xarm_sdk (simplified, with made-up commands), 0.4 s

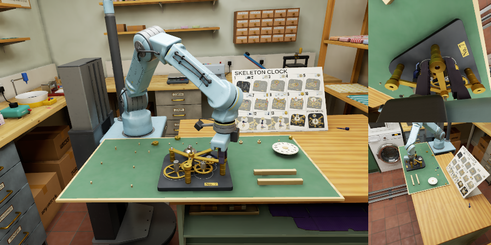R 445 -447 90, 0 0 -100, -35 -94 0, 24. Base. Camera 364 -1122 482, -6 92 -38, 100 4 -5
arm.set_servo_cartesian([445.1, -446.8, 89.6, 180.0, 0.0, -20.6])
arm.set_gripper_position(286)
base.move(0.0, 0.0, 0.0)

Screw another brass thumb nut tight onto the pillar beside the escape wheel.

arm.set_servo_cartesian([454.4, -455.0, 87.6, 180.0, 0.1, -73.4])
arm.set_gripper_position(172)
base.move(0.0, 0.1, 0.0)
